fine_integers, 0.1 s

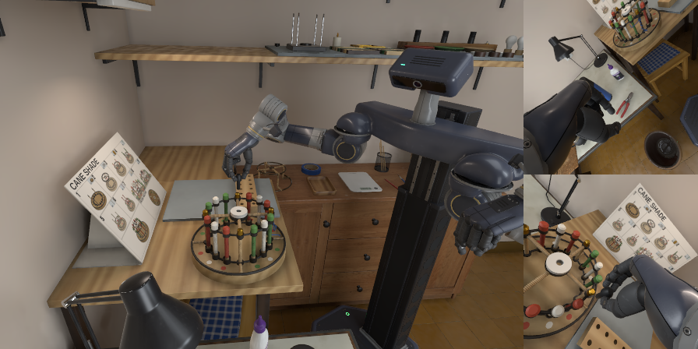R 491 -281 202, 0 0 -100, 98 -21 0, 15, tips 15 31 124, 24 60 125, 6 60 125, -10 43 56, -22 42 51. L 248 299 231, 0 -1 -100, -82 57 0, 7, tips 15 -31 125, 15 -62 125, 6 -44 74, -10 -41 66, -21 -39 59. Base. Camera 892 497 639, -48 -76 -44, -85 52 3
49051,-28125,20230,24448,19694,-24,1456,1532,3066,12447,2400,6015,12548,555,6030,12526,-1009,4253,5606,-2199,4212,5092,24788,29901,23071,14502,-27834,77,688,1497,-3109,12452,1527,-6230,12537,650,-4365,7437,-1021,-4054,6583,-2147,-3874,5918,0,0,0

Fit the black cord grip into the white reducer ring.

51476,-23608,20785,24082,20197,6,0,1685,4323,12119,2268,5307,12329,543,5451,12303,-1065,4204,5664,-2141,4137,5109,24812,29893,23138,14490,-27832,81,669,1502,-3158,12487,1476,-6261,12538,645,-4368,7450,-1034,-4085,6560,-2118,-3875,5916,-5,3,0
